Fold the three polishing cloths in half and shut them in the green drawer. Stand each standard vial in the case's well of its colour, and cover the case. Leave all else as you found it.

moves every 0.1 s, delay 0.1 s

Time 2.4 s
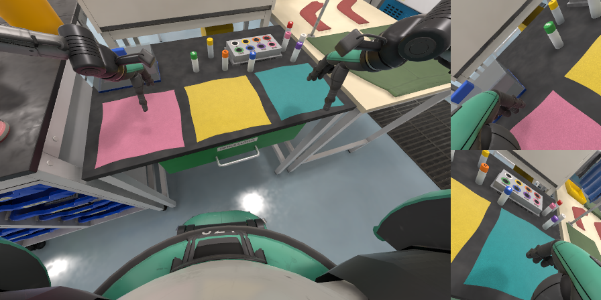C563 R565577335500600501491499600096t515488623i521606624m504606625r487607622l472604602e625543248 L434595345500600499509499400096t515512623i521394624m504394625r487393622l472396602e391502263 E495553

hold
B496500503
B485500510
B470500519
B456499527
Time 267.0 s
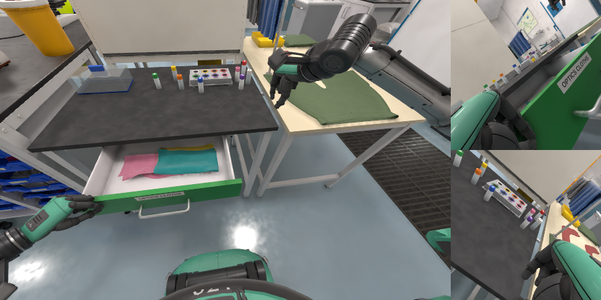C552 R537568350498599514481486597014t515527624i515567625m506543574r490540566l479539559e611550276 L403625287533581548462558428000t514464624i518453624m506457568r490458560l478459555e372532204 E492542

L495507530503495497500
L495507529503495496500t501496498
L495507529503495496500t500496498
L495507529504495497500
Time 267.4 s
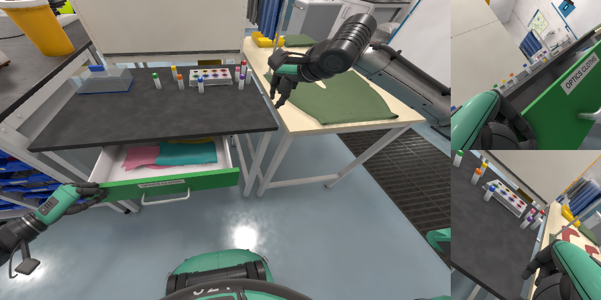C552 R537568350498599514481486597014t515527624i515567625m506543574r490540566l479539559e611550276 L401625300532577556469564430000t515464624i519454623m506457568r490457561l478459555e371538208 E492542

L495508530504495497500
L496507529503495497500i500496501
L496507529503495497500
L496507529503495497500t500496499
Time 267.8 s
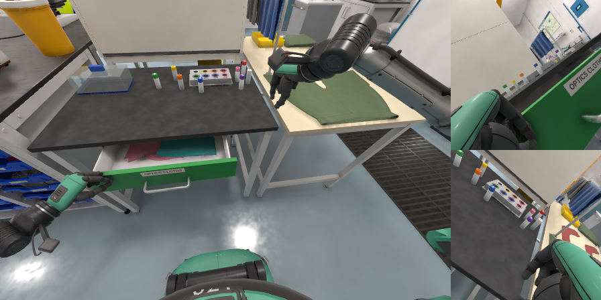C552 R537568350498599514481486597014t515527624i515567625m506543574r490540566l479539559e611550276 L400625311530572562475569432000t515464623i519453623m506457568r490458561l478459555e371544213 E492542

L496507530503495497500
L496507529503495498500i499496502
L497507529503496498500
L497506529503496498500t500497499
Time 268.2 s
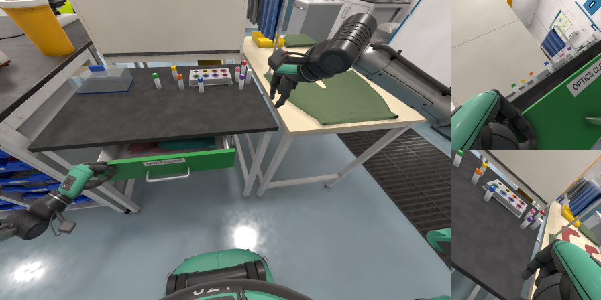C552 R537568350498599514481486597014t515527624i515567625m506543574r490540566l479539559e611550276 L398626321527568568480573435000t514464623i519453623m506457568r490458561l478459555e372550218 E492542

L497506528503496498500
L497505525503496498500e505513517
L498505520502497498500
L498504515501498498500
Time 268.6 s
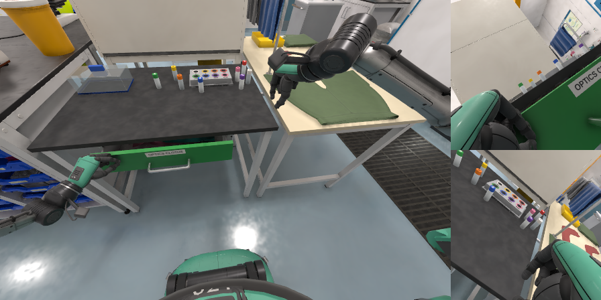C552 R537568350498599514481486597014t515527624i515567625m506543574r490540566l479539559e611550276 L397626330525565572484576437000t514464623i518454623m506457568r490458561l478460555e374555224 E492542

L499504510i500495502
L500503506500499499500i500495501
hold
hold
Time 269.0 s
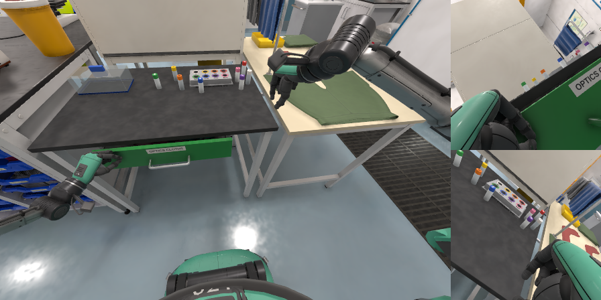C552 R537568350498599514481486597014t515527624i515567625m506543574r490540566l479539559e612551276 L397627332525564573486577437000t514464623i519453623m506457568r490458561l478460555e374556225 E492542

hold
L500502505
L500502507
L500502509
L500502509
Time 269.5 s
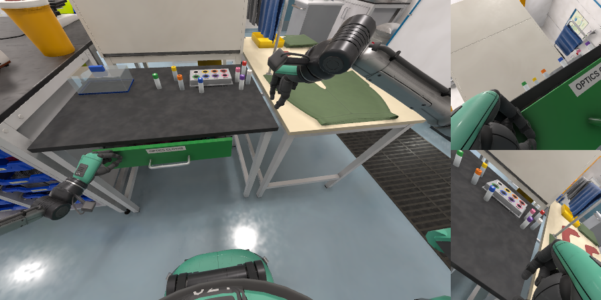C552 R537568350498599514481486597014t515527624i515567625m506543574r490540566l479539559e611551276 L397627333525564573486577438000t514463623i519452623m506457568r490458561l478460555e375557226 E492542

L500502509
L500502509
L500502509
L500503509
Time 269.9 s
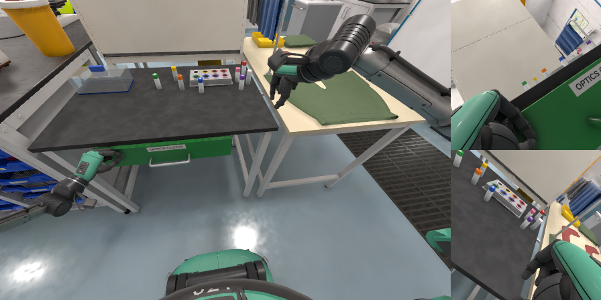C552 R537568350498599514481486597014t515527624i515567625m506543574r490540566l479539559e612551276 L396627335525564573486577438000t514463623i519452623m506457568r490458561l478460555e375558227 E492542

L500503509
L500503509
L500502508
L500502508
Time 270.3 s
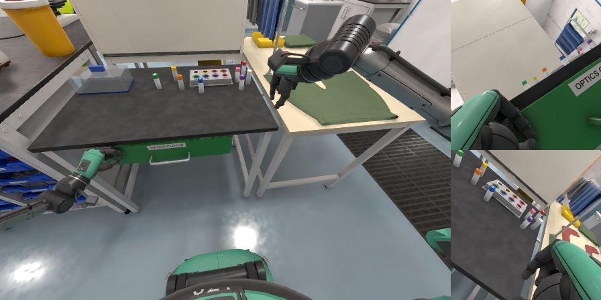C552 R537568350498599514481486597014t515527624i515567625m506543574r490540566l479539559e612551276 L396627337525564573486577438000t514463623i519452623m506457568r490459561l478460555e376559228 E492542

L500502509
L500502509i500497501
L500502510
L499502512m500499500
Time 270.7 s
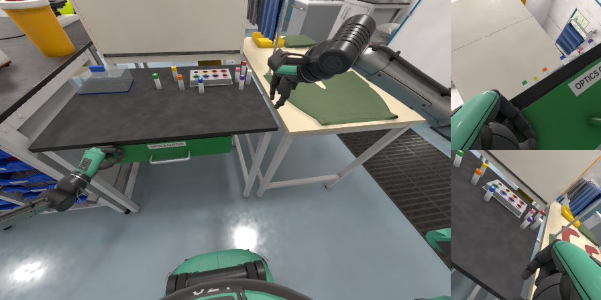C552 R537568350498599514481486597014t515527624i515567625m506543574r490540566l479539559e611551276 L396627339524563574486577438000t514463623i519452623m506457568r490459560l478460555e376560230 E492542

L500502502499500500500
L500502501i499496502
hold
hold
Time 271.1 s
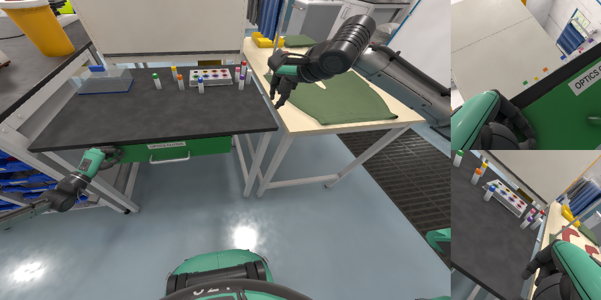C552 R537568350498599514481486597014t515527624i515567625m506543574r490540566l479539559e612550275 L396627338524563574486577438000t514463623i518452623m506456568r490459560l478460555e376559228 E492542

Li500497501
Lt501497499
hold
Li500498501
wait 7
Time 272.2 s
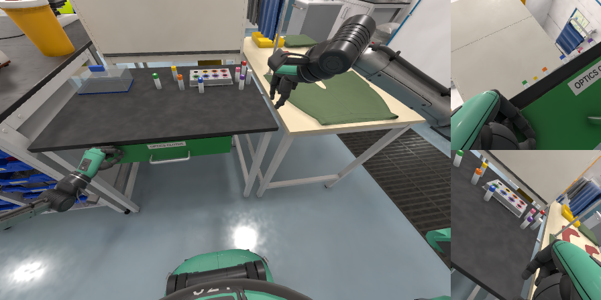C552 R537568350498599514481486597014t515527624i515567625m506543574r490540566l479539559e612551275 L396627338524563573486577438000t514463623i519452624m506456568r490459560l478460555e376559229 E492542

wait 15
Lt501497500
hold
hold
hold
L501501503499500499500
L501501503500499499500
L501502503502498499500
L501502503503498499500
L500502503503498498500
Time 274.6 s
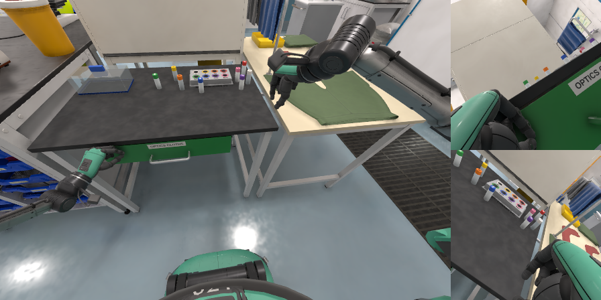C552 R537568350498599514481486597014t515527624i515567625m506543574r490540566l479539559e612551275 L396628338523562575488578439000t514463623i519452623m506456568r490459561l478460555e376560229 E492542

L500501503503497499500
L500502503503497499500
L500502503504497499500
L500502504504497499500
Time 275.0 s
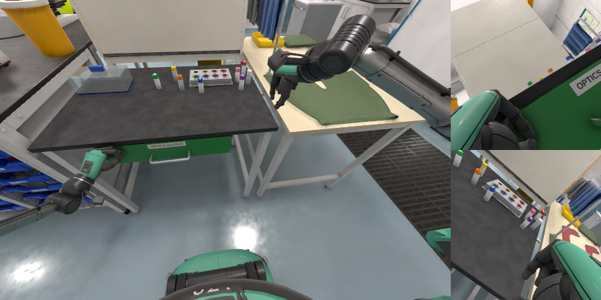C552 R537568350498599514481486597014t515527624i515567625m506543574r490540566l479539559e611551276 L396628338521558579491581442000t514463624i519453623m506456568r490459561l478460555e377562229 E492542

L500502504503497499500
L499502506502498499500
L499501508t500497499
L499501510501499500500
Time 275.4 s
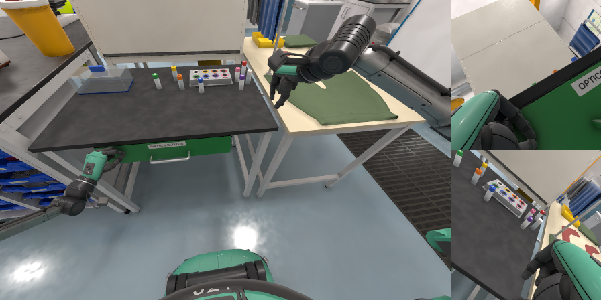C552 R537568350498599514481486597014t515527624i515567625m506543574r490540566l479539559e611551276 L396628339520555581494584445000t514464624i519454622m506456568r490459561l478460555e378564230 E492542

L499501510i499495502
L499501501500500500500
Lt501496498i499493503
hold
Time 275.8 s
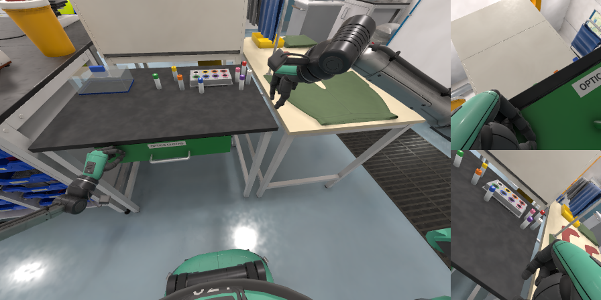C552 R537568350498599514481486597014t515527624i515567625m506543574r490540566l479539559e612551276 L396628339519555582494584445000t513464624i519453623m506456568r490459561l478460555e378564229 E492542

hold
hold
hold
Li500494502
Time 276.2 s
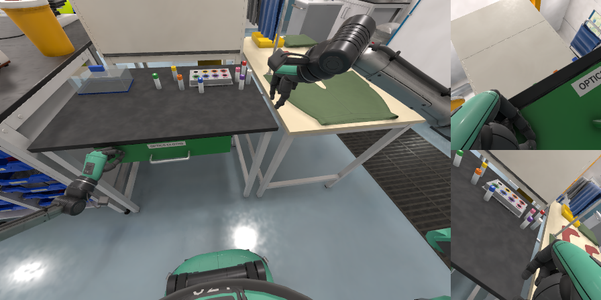C552 R537568350498599514481486597014t515527624i515567625m506543574r490540566l479539559e612550275 L396628339519555582494584445000t514464623i519453622m506456568r490459561l478460555e378564229 E492542

hold
hold
L500500502
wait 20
Li500496503
Lt501496500
hold
Lt501496499
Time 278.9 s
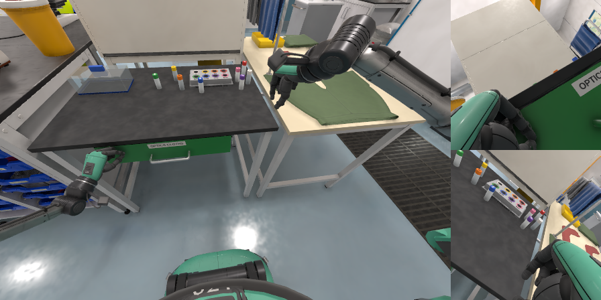C552 R537568350498599514481486597014t515527624i515567625m506543574r490540566l479539559e612551275 L396628339519555582494584445000t513464624i519454623m506456568r490459561l478460555e378564229 E492542

hold
Le502507496
Le504511492
Li499494502e505513490
Le505513491
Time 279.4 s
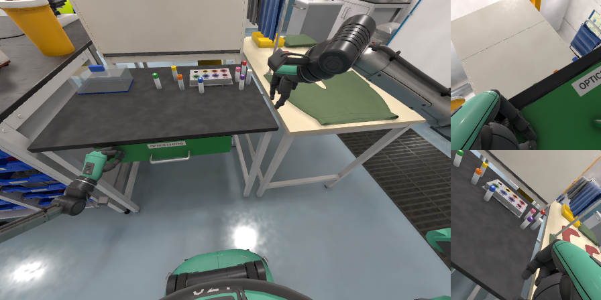C552 R537568350498599514481486597014t515527624i515567625m506543574r490540566l479539559e612551275 L396628339520555581494584445000t513465623i519455623m506456568r490459561l478460555e379567226 E492542

L500501503t501496499e505514490
Le506515490
Li500494502e507515490
Le508515490
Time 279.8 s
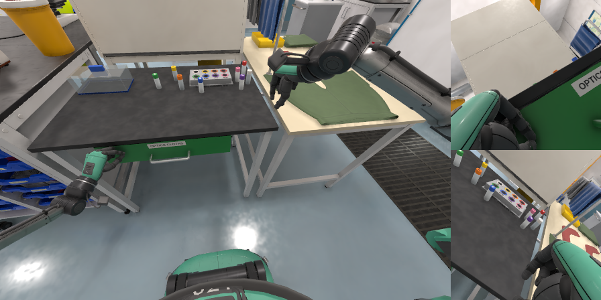C552 R537568350498599514481486597014t515527624i515567625m506543574r490540566l479539559e612550275 L396628339520555581494584446000t513465623i519454623m506456568r490459561l478460555e381572222 E492542

Le509516491
L499501502500499500500t501497499e510516491
Li500494502e511516491
Le512516492
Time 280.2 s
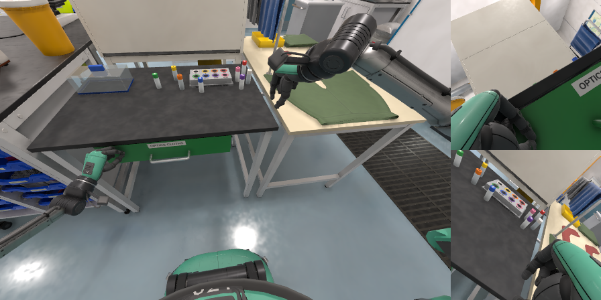C552 R537568350498599514481486597014t515527624i515567625m506543574r490540566l479539559e612550275 L396628339519555582494584445000t513464623i519454623m506456568r490459561l478460555e384578217 E492542

Le513517493
L499501502e513516493
L500501498t501500500i500492503m500500501r500500501l501501501e509511491
L501500492500499501500t500508500i499483504m500500503r500500502l500500502e504504488
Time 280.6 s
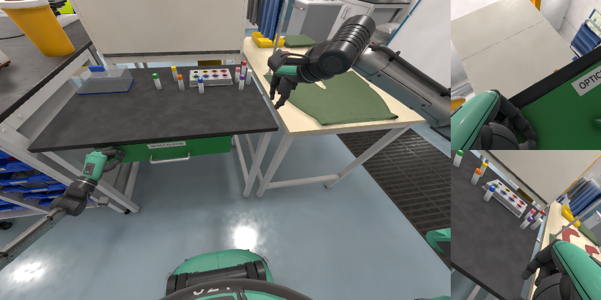C552 R537568350498599514481486597014t515527624i515567625m506543574r490540566l479539559e612551275 L396628338519555582494584445000t514464623i519452624m506456568r490459561l478460555e389583214 E492542

L504496485498498501500t500515501i498476504m500500505r500500503l500500502e500498481
L506491480496498501500t500515501i498478502m500500505l500500502
L507483479493497501500t501509500i497488499r500500502l500500502
L508475482491496502500t501503500i498497498r500500502
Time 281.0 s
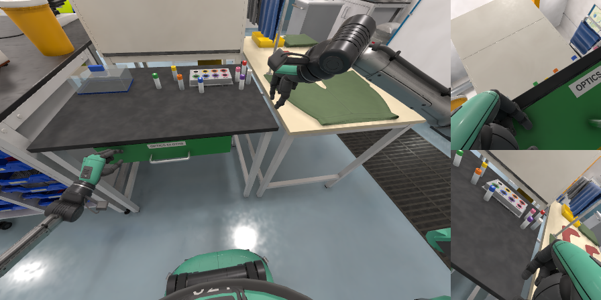C552 R537568350498599513481486597014t515527624i515567625m506543574r490540566l479539559e612550275 L398626332516558580494581442020t514478624i517428627m506456573r490459563l478460557e388581204 E492542

L509468487489496502500t501499500i499501499l500500501
L509465490488496501500r500501501
L509464494487496501500i499502500r500501501
L510467498487496501500t500499501l501501501
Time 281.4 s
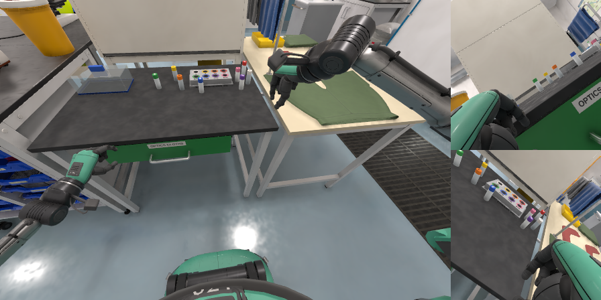C552 R537568350498599513481486597014t515527624i515567625m506543574r490540566l479539559e612550275 L401613327511571570497570429021t515478624i516428626m506456574r490459565l478460559e390579194 E492542

L511470502487496501500
L512471505487496501500t500499500
L513472507487496501500
L514472508488496501500t500499500
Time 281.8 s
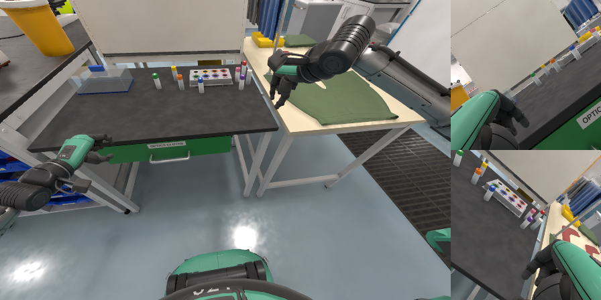C552 R537568350498599514481486597014t515527624i515567625m506543574r490540566l479539559e612550275 L407600328506584554500554416019t515477624i515429626m506456574r490460566l479461560e391583198 E492542

L514473510488496501500
L514474511487496501500
L514475512487496500500
L514477512487496500500
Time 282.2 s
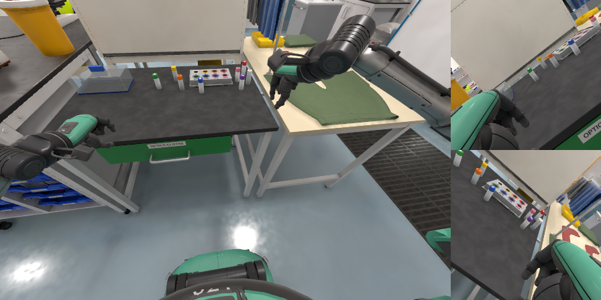C552 R537568350498599514481486597014t515527624i515567625m506543574r490540566l479539559e612550275 L413589331502592538505538408019t515476624i515429626m506456574r490460566l479461560e387581214 E492542

L513478513487496500500
L513478515487497500500t500499500
L514478518487497500500
L515478520487497500500
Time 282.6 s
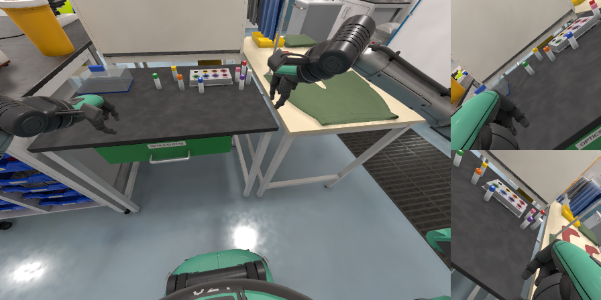C552 R537568350498599514481486597014t515527624i515567625m506543574r490540566l479539559e612550275 L418581337500598520510520403018t515476624i515429626m506456574r490460566l479461560e387577235 E492542

L514480521488498500500
L513483520489498500500
L510486517491498500500
L508490513493498500500
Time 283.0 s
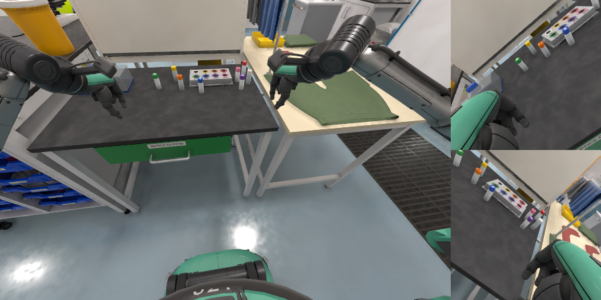C552 R537568350498599514481486597014t515527624i515567625m506543574r490540566l479539559e612550275 L423575344500600505513505401018t515476624i515429626m506456574r490460566l479461560e394572254 E492542

L504494507
L502497502499500500500
L500499500
hold
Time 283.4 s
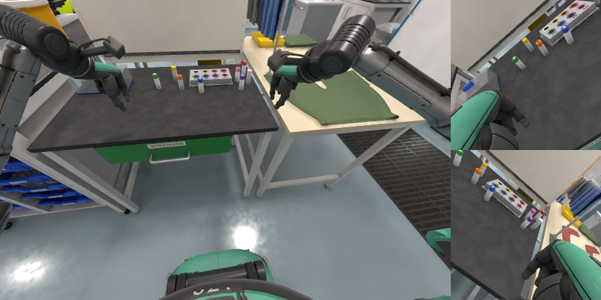C552 R537568350498599514481486597014t515527624i515567625m506543574r490540566l479539559e612550275 L424572346500600500514500401018t515476624i515429626m506456574r490460566l479461560e396571259 E492542

hold
B501500500
B505500500
B510500500
B515500500
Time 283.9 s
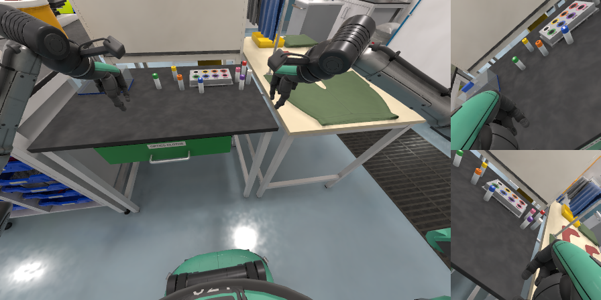C552 R537568350498599514481486597014t515527624i515567625m506543574r490540566l479539559e611551276 L424572346500600501514501401018t515476624i515429626m506456574r490460566l479461560e395571260 E492542

B520500500
B524500500
B528500499
B531499499
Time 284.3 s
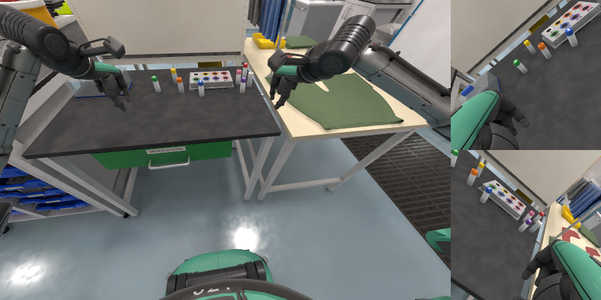C552 R537568350498599514481486597014t515527624i515567625m506543574r490540566l479539559e612551275 L424572346500600500514500401018t515476624i515429626m506456574r490460566l479461560e396571259 E492542

B535499499
B537500500
B539500500
B541500500
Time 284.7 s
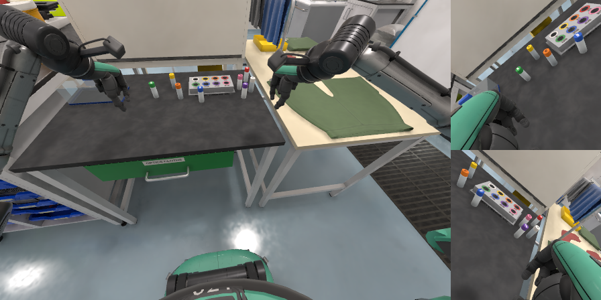C552 R537568350498599514481486597014t515527624i515567625m506543574r490540566l479539559e611550277 L424572346500600500514500401018t515476624i515429626m506456574r490460566l479461560e395571260 E492542

B542500499
B542500499
B541499499
B541499500
